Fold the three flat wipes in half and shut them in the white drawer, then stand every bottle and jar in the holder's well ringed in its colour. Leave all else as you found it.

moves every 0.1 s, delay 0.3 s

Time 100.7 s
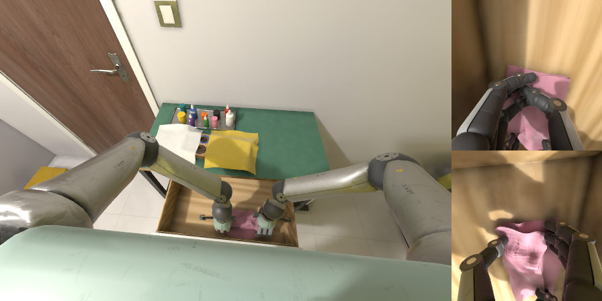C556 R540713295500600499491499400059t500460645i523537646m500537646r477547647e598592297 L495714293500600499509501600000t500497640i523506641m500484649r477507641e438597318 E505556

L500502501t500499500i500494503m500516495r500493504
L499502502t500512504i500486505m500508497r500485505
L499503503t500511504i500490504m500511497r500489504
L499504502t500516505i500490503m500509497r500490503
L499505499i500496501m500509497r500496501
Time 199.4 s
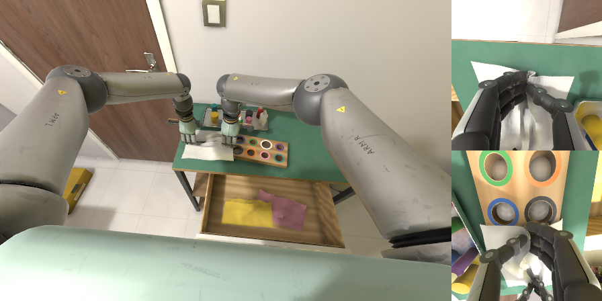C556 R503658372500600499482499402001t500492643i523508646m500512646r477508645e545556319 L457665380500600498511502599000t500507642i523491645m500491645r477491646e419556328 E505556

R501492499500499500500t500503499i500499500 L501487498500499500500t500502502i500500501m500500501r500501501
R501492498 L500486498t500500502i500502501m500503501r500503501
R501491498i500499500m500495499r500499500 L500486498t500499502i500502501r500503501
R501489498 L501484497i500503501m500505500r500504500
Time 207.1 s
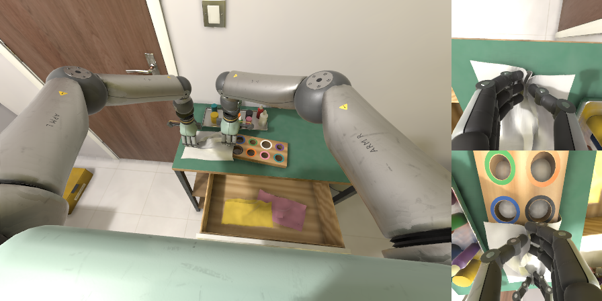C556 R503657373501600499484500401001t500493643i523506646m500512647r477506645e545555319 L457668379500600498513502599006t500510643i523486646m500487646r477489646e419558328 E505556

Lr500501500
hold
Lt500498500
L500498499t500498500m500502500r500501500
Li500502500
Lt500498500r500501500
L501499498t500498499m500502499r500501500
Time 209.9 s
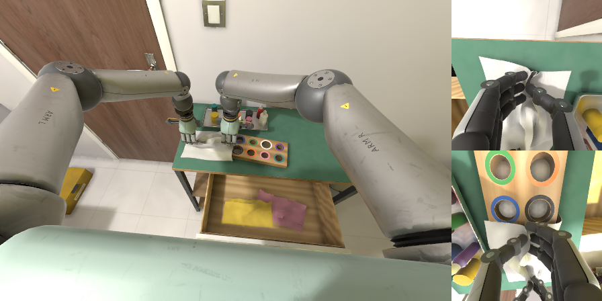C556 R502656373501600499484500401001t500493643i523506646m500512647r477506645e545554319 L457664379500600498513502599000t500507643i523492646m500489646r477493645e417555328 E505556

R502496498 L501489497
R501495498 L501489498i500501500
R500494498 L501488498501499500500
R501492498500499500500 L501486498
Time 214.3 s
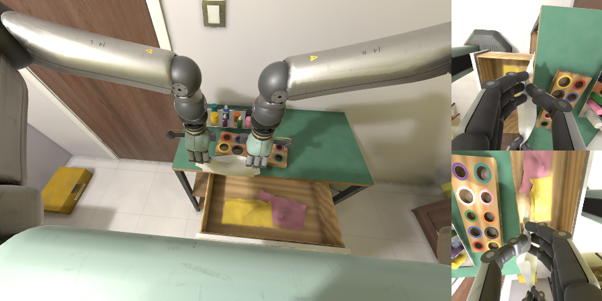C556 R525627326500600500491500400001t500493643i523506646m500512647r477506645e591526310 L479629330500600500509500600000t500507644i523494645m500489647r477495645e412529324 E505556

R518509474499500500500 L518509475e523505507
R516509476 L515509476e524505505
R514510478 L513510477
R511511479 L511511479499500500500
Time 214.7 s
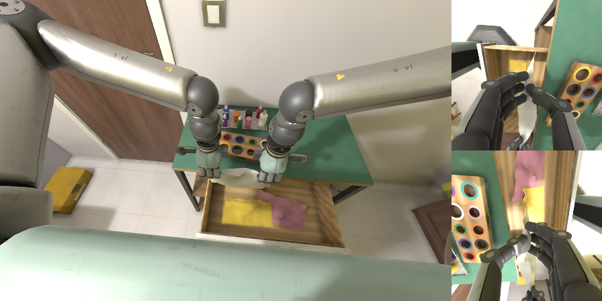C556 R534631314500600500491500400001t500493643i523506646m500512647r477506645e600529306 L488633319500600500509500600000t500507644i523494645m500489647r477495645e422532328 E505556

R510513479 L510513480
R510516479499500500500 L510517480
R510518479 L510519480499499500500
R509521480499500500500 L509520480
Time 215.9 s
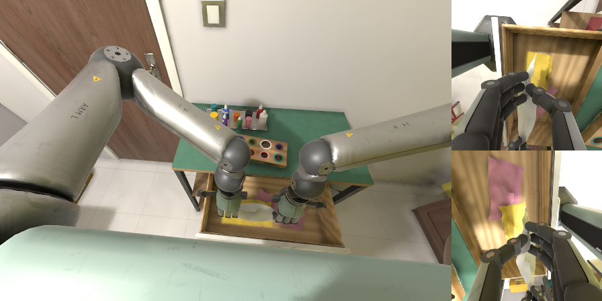C556 R546655291500600497491497400001t500493643i523506646m500512647r477506645e610550302 L501657296499600497509503600000t500507644i523494645m500489647r477495645e445552331 E505556

R499519497e502520497 L499520497
R499519497 L499519497
R499518497 L499518497
R499516497 L499516497
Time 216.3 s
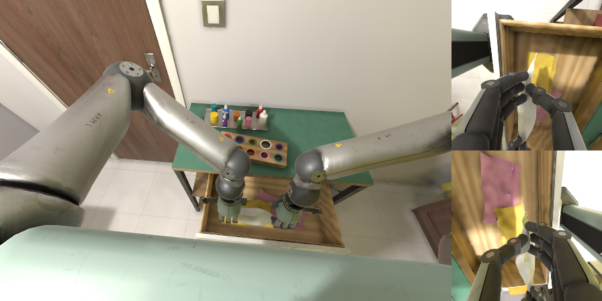C556 R546664290500600496491496400001t500493643i523506646m500512647r477506645e610558302 L501666294499600497509503600000t500507644i523494645m500489647r477495645e446559330 E505556

R499514498 L499514498
R499512498 L499512498
R499509498 L499509499
R499504499 L499504499
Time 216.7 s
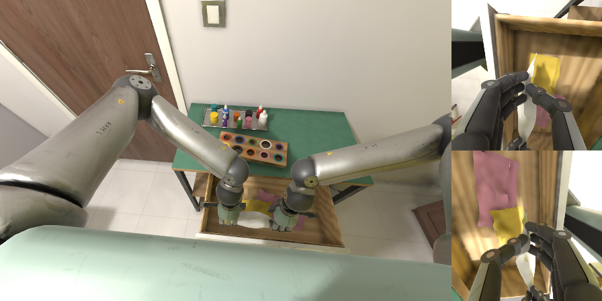C556 R546671289500600496491496400001t500493643i523506646m500512647r477506645e609563301 L501673293499600497509503600000t500507644i523494645m500489647r477495645e446564330 E505556

hold
hold
hold
hold
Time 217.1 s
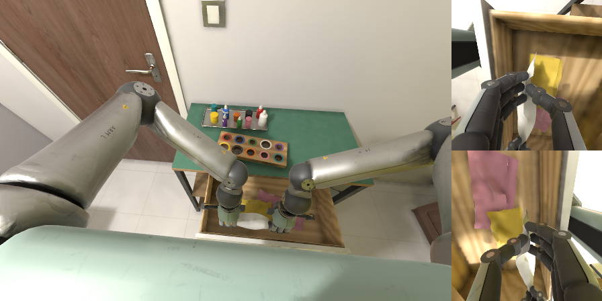C556 R546676289500600496491496400001t500493643i523506646m500512647r477506645e609566301 L501677293500600497509503600000t500507644i523494645m500489647r477495645e447567329 E505556

R499499500
R498499500 L498499500
hold
L498500499
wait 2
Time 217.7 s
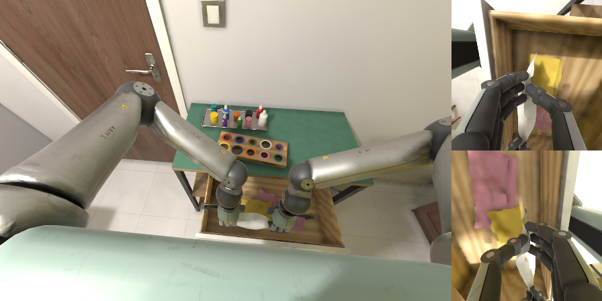C556 R546675289500600496491496400001t500493643i523506646m500512647r477506645e609566301 L500677293500600497509503600000t500507644i523494645m500489647r477495645e446567329 E505556

hold
R499502500 L500502500
R500504501 L500504501
R501506501 L499506501
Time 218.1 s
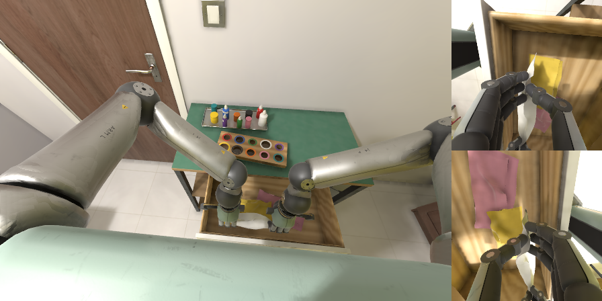C556 R546675289500600496491496400001t500493643i523506646m500512647r477506645e609566301 L500677293500600497509503600000t500507644i523494645m500489647r477495645e446567329 E505556

R501507501e503507496 L499507501
R501508501e505511493 L500508502
R501508502e505511493 L500508503
R502507504501500500500 L500507504
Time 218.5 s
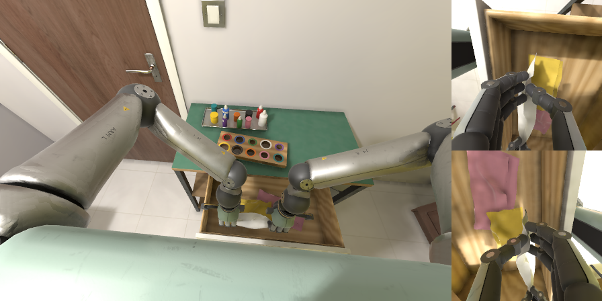C556 R546678289500600496491496400001t500493643i523506646m500512647r477506645e609568300 L500680294499600497509503600000t500507644i523494645m500489647r477495645e446569329 E505556

R502506505 L500507505
R501506507501500500500 L500506507501500500500
R501506509502500500500 L499506508502500500500
R501506509503500500500 L500506509502500499500
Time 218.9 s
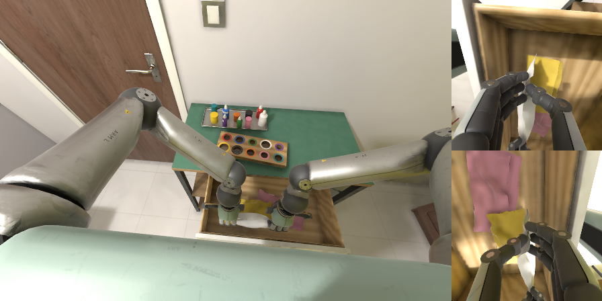C556 R547681291499600497491497400001t500493643i523506646m500512647r477506645e610571298 L500683296499600497509503600000t500507644i523494645m500489647r477495645e446570328 E505556

R501506508 L501506510502500499500
R501506509502500499500 L500505509503500500500
R500505509502500499500 L500505508
R500505508503500500500 L500505508502500499500
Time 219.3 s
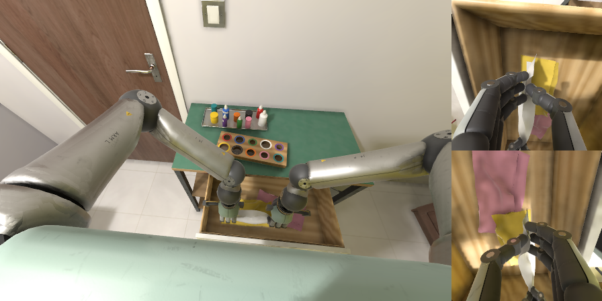C556 R548684295499600500491500400001t500493643i523506646m500512647r477506645e611572298 L501686300500600499509501600000t500507644i523494645m500489647r477495645e446572328 E505556

R500504508503500500500 L500505509503500499500
R500504508503500500500 L500505508503500500500
R500505509 L500505508502500500500
R501505509502500499500 L500505509503500500500
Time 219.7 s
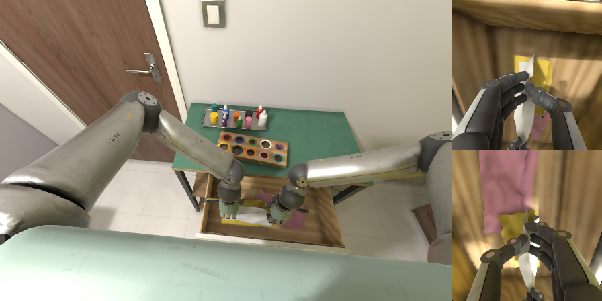C556 R549687299500600503491503400001t500493643i523506646m500512647r477506645e610573298 L501688304500600503509497600000t500507644i523494645m500489647r477495645e446572328 E505556

R500505510503500499500 L500506510503500499500
R500506511504500500500 L501506510503500499500
R500506510504500500500 L500505511503500500500
R501506510503500499500 L501505511504500500500
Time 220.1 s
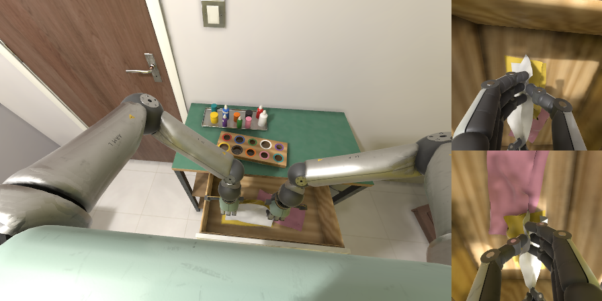C556 R549690304501600507491507401001t500493643i523506646m500512647r477506645e609575298 L502691309501600507509493599000t500507644i523494645m500489647r477495645e446574327 E505556

R500505510503500500500 L501506510504500499500
R500506509504500500500 L500507509503500499500
R500506508504500499500 L499507509503500500500t500495498e498508498
R500506508503500499500 L500506508504500500500e496511497
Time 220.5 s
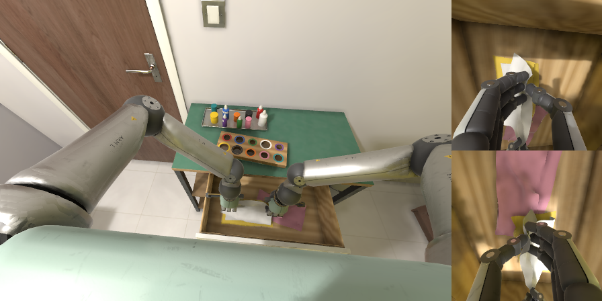C556 R549693309501599512491512401001t500493643i523506646m500512647r477506645e609576298 L502694314501599512509488599000t500507644i523494645m500489647r477495645e447575327 E505556

R500506508503500500500 L500506508504500499500e495510497
R500506507504500500500 L500506508504500499500e498508497
R501506507504500500500 L500507507503500500500
R500506508503500500500 L501506507503500500500
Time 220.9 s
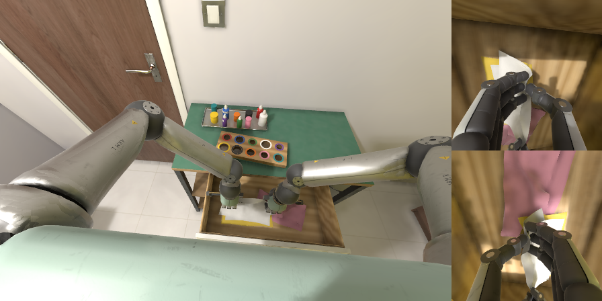C556 R550696313502599516491516402001t500493643i523506646m500512647r477506645e608578297 L503697318502599517509483598000t500507644i523494645m500489647r477495645e446579326 E505556

R500507507503500500500e498507498 L500506507503500499500
R500507507504500499500e500510495 L500507507504500499500
R500506507504500499500t500504499i500499500e501510494 L500507507504500500500e498510496
R500507507503500500500 L501507507503500500500e497513495
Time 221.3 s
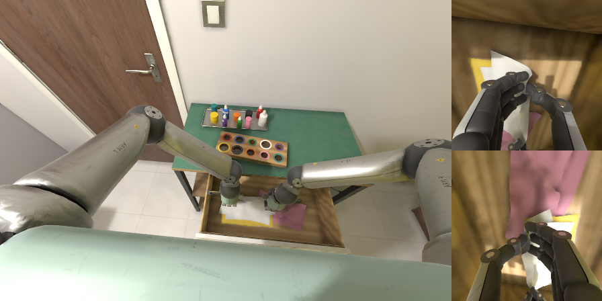C556 R550699317502598521491521403001t500493643i523506646m500512647r477506645e608579297 L503700321502598521509479597000t500507644i523494645m500489647r477495645e446581325 E505556

R500508508503500500500 L499508508503499499500e496511496
R500508508503500500500 L500509508504500499500e499508497
R500508508504500500500m500494498 L499509509504500500500
R500509507504500499500t500504498r500499500 L500509508503500499500
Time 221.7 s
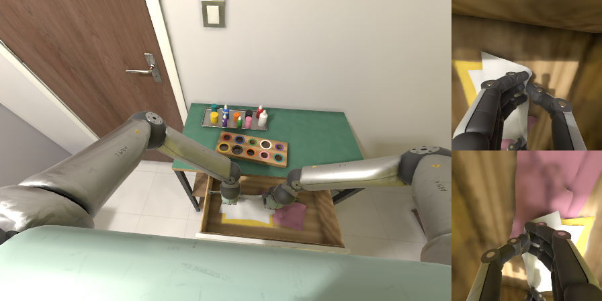C556 R551703321502597526491526404001t500493644i523505646m500512647r477506645e607583295 L503704325502597526509474596000t500507644i523494645m500489647r477495645e445585324 E505556

R500509507504500499500 L501508508503500499500e498509495
R500508507503500500500 L500508507503500500500i500501500e497511494
R500507506502500500500 L499507506503500500500e497510495
R500505504502500500500 L500505505503500499500
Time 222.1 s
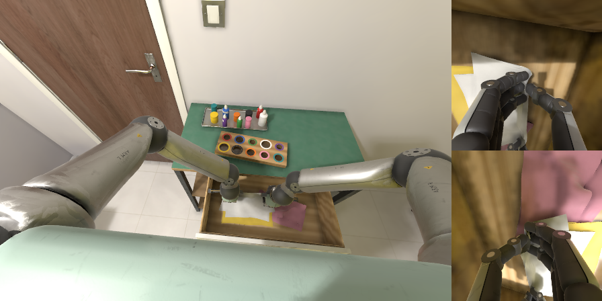C556 R551706324503595530491531405001t500493644i523505645m500512647r477506645e606585295 L503708329503595530509470595000t500507644i523494645m500489647r477495645e445587323 E505556

R500503504502500500500 L500504503
R500502502 L499502501501500500500
hold
hold
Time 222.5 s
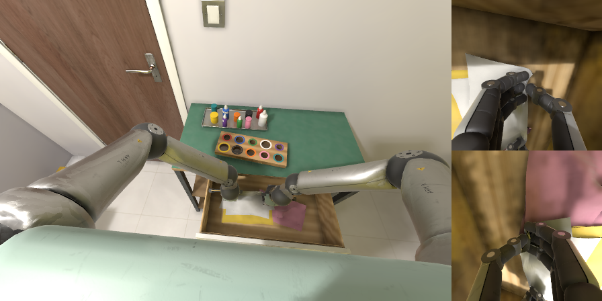C556 R551710327503594534491534406001t500493644i523505645m500512647r477506645e605587295 L504711331503594534509466594000t500507644i523494645m500489647r477495645e445592320 E505556

hold
R499496497 L499497498499500500500
R499494496499500500500 L499494496498500500500
R499492495497500500500 L499492494498500500500
R498491494497500500500 L499491493497500500500
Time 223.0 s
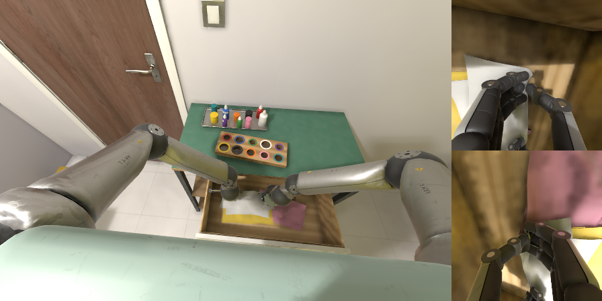C556 R551710327503594534491534406001t500493644i523505645m500512647r477506645e605587295 L504711331503594534509466594000t500507644i523494645m500489647r477495645e445591320 E505556

R498490493497500500500 L499490493497500500500
R499490492496500500500 L499490493497500501500
R499489492496500500500 L499490492497500501500
R499488492496500500500 L499488492496500500500
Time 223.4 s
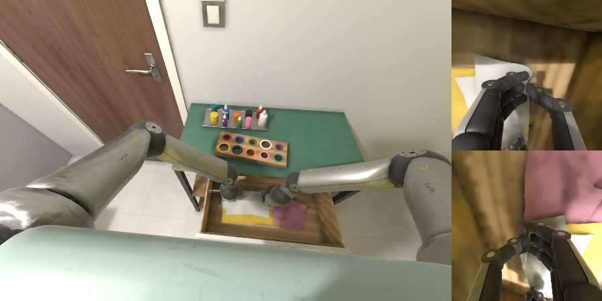C556 R551707325503595531491531405001t500493644i523505645m500512647r477505645e606586295 L504708329503595531509469595000t500507644i523494645m500489647r477495645e443590321 E505556

R498488492497500500500 L499488492496500500500
R498488492496500500500 L498488492496500500500
R498488491496500500500 L499488490496500500500
R498487490496500501500 L499487490496500501500
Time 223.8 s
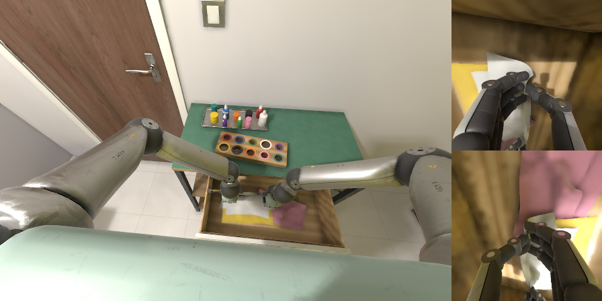C556 R551703322503597526491526404001t500493644i523505645m500512647r477505645e607583295 L503704326502597526509474596000t500507644i523494645m500489647r477495645e442588322 E505556

R498486489495500501500 L499486490495500501500
R499485489495500500500 L499485489495500500500
R498485489495500500500 L498485489495500500500
R497484490495500500500 L498484489495500501500
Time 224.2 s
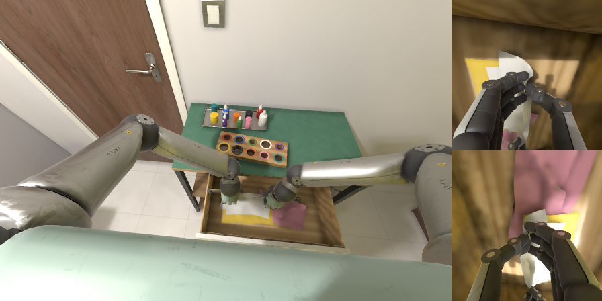C556 R550697318502598520491520402001t500493644i523505645m500512647r477505645e609581295 L503699322502598520509480598000t500507644i523495645m500489647r477495645e441586323 E505556

R498483491495500500500 L499483490496500501500
R499482491495500500500 L499482491496500500500
R499482492496500500500e501488504 L499482492496500500500
R498481493496500500500 L499481493496500501500
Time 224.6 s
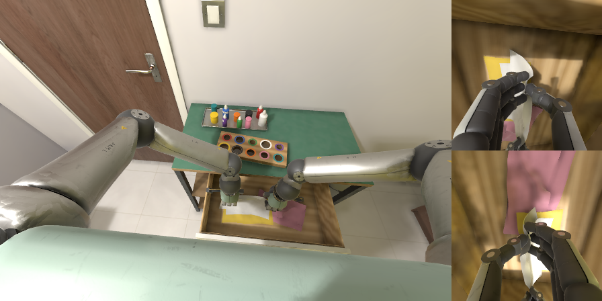C556 R549690313501599512491512401001t500493643i523505645m500512647r477505645e610577296 L503692317501599512509488599000t500507644i523495645m500489647r477495645e439582325 E505556

R498481494496500500500 L499481494496500501500
R498480495496500501500 L499480495496500500500
R499478495497500501500 L498479495496500500500
R499478495497500500500 L499478495497500500500
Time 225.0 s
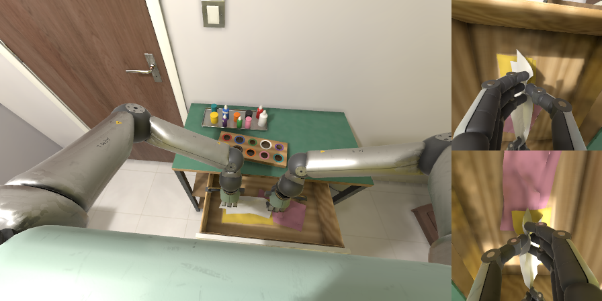C556 R549684310501600506491506401001t500493643i523505645m500512647r477505645e611573297 L502685314500600507509493599000t500507644i523495645m500489647r477495645e438579326 E505556

R499477497 L499477496e500484505
R499476498498500500500 L500475498499501500500e503477506
R499474500 L499474499e504472506
R499471502 L500472501e503472505
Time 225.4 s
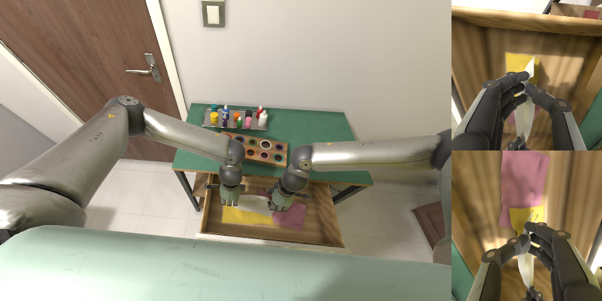C556 R549673308500600501491501400001t500493643i523505645m500512647r477505645e613567297 L502675312500600501509499600000t500507644i523495645m500489647r477495645e436572328 E505556

R499468503 L500468503e502465505
R499465505e501476502 L499465504e500463504
R500463507e499466504 L499463506e500464502
R500463507e497463503 L500463507e499461500
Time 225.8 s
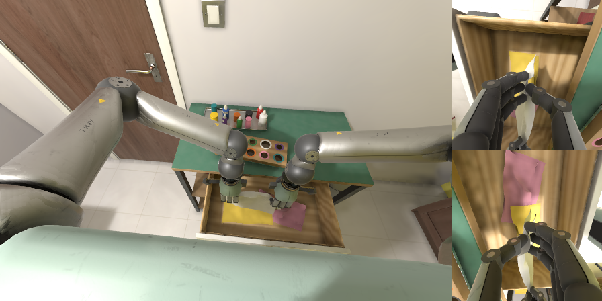C556 R549663308499600500491500400001t500493643i523505645m500512647r477505645e614561297 L502665312500600501509499600000t500507644i523495645m500489647r477495645e437563330 E505556

R500463508e497461501 L501463507e499464498
R500465507e498466498 L500465507e498471497
R500468507e499475497 L500468507e499468495
R500471507e498476497 L500471506499500500500e499469494
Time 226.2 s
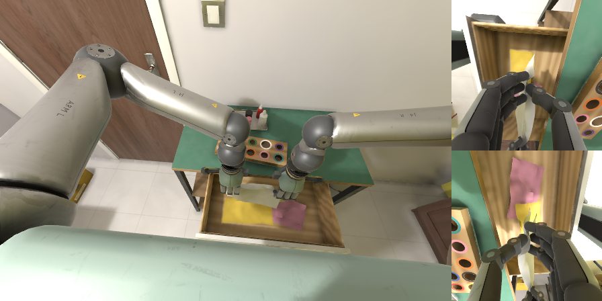C556 R549646311500600500491500400001t500493643i523505645m500512647r477505645e614543298 L502647316500600501509499600000t500507644i523495645m500489647r477495645e437543331 E505556

R500477505e497475497 L499477505e498479495
R499482504e497482498 L499483504e497489497
R499490502 L499490502
hold
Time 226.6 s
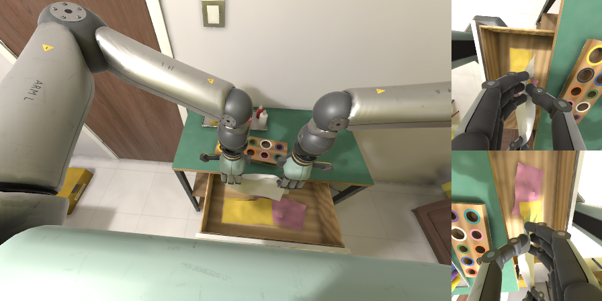C556 R549634314500600500491500400001t500493643i523505645m500512647r477505645e614535296 L503635319500600500509500600000t500507644i523495645m500489647r477495645e436532329 E505556

hold
hold
hold
hold
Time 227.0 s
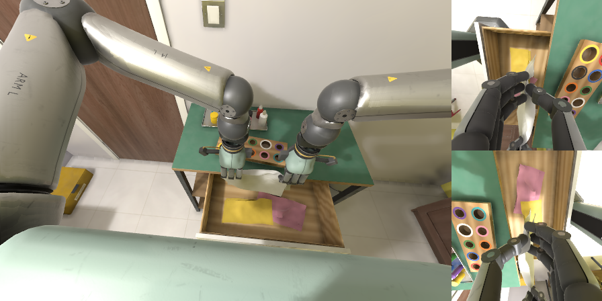C556 R549629315500600500491500400001t500493643i523505645m500512647r477505645e614530295 L503630320500600500509500600000t500507644i523495645m500489647r477495645e435529328 E505556

hold
B500496500
B500488500
B501477500
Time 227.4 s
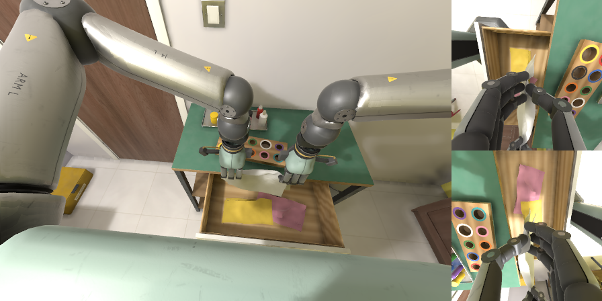C556 R549629315500600500491500400001t500493643i523505645m500512647r477505645e614530295 L503630320500600500509500600000t500507644i523495645m500489647r477495645e435529329 E505556

B501466499
B502457499
B502450499
B502444500
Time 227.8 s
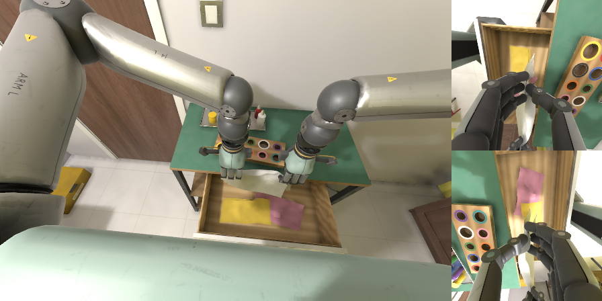C556 R550629315500600500491500400001t500493643i523505645m500512647r477505645e616530295 L504630320501600500509500600000t500507644i523495645m500489647r477495645e437529328 E505556

B502440499
B502437499
B502437499
B502436499
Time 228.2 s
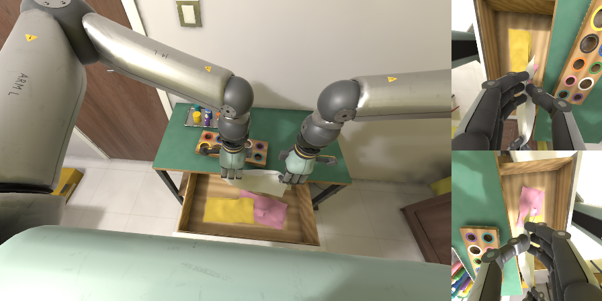C556 R550629315500600500491500400001t500493643i523505645m500512647r477505645e618530295 L503630320500600500509500600000t500507644i523495645m500489647r477495645e439529328 E505556

B502440499
B501444499
B501451500
B501458500
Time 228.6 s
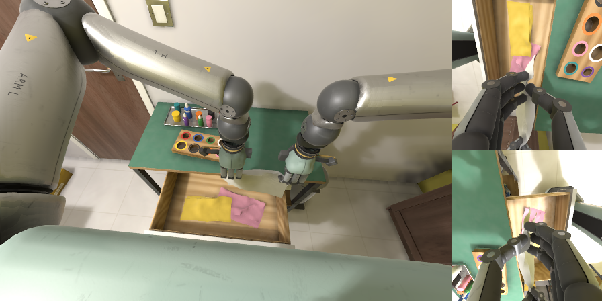C556 R549629315499600500491500400001t500493643i523505645m500512647r477505645e613530296 L503630320500600500509500600000t500507644i523495645m500489647r477495645e435529329 E505556

B501466499
L498500499 B501476499
B501487500
hold
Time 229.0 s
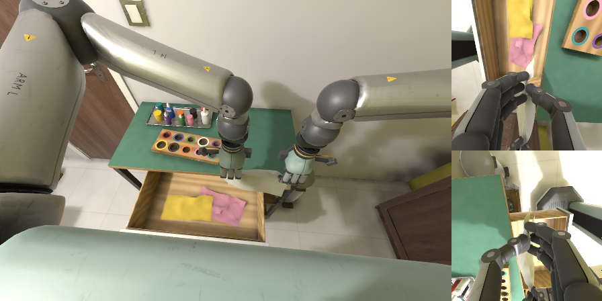C556 R549629315499600500491500400001t500493643i523505645m500512647r477505645e612530296 L502630320500600500509500600000t500507644i523495645m500489647r477495645e434529329 E505556

hold
hold
hold
hold
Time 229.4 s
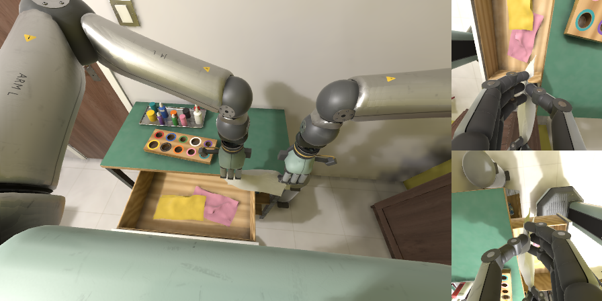C556 R549629315499600500491500400001t500493643i523505645m500512647r477505645e612530296 L502631320500600500509500600000t500507644i523495645m500489647r477495645e433529328 E505556

hold
R500499499
hold
hold
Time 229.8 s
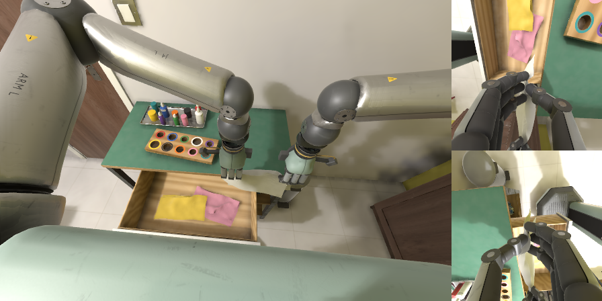C556 R549629315500600500491500400001t500493643i523505645m500512647r477505645e614530295 L503631320500600500509500600000t500507644i523495645m500489647r477495645e435529329 E505556

hold
hold
R500499500 L500499500
R500499505 L500499504
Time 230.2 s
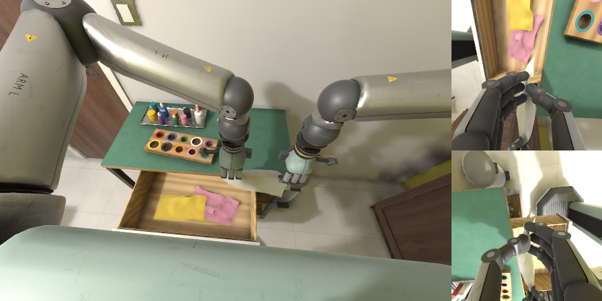C556 R550629315500600500491500400001t500493643i523505645m500512647r477505645e614530295 L503631320500600500509500600000t500507644i523495645m500489647r477495645e435529328 E505556

R500500510 L500500510
R501500514 L500500515
R501500517 L501499517
R501499519 L502499518
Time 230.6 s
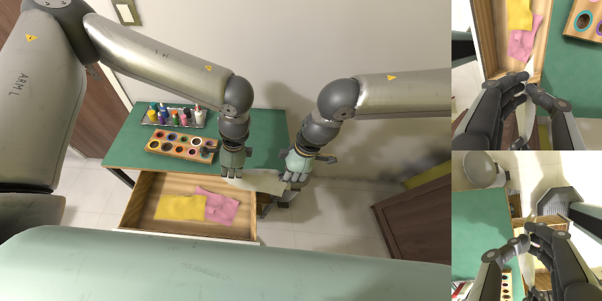C556 R550629318500600500491500400001t500493643i523505645m500512647r477505645e613530296 L503631322500600500509500600000t500507644i523495645m500489647r477495645e435529329 E505556

R502499520501499499500 L502500519501499500500
R502500519 L501500519
R501500518 L501499518
R501500516 L501499515
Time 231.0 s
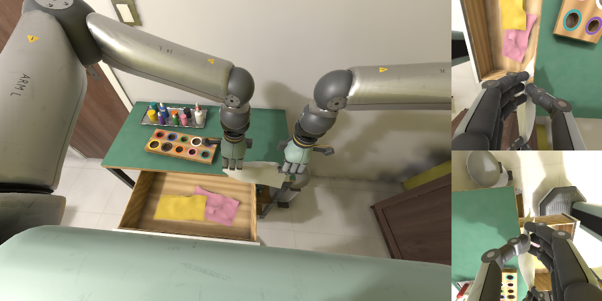C556 R551629326500600500491500400001t500493643i523505645m500512647r477505645e612530297 L504631330500600500508500600000t500507644i523495645m500489647r477495645e436530329 E505556

R501500513 L501500513
R501502509 L500502510
R501504507 L500505507
R500508506 L500508506
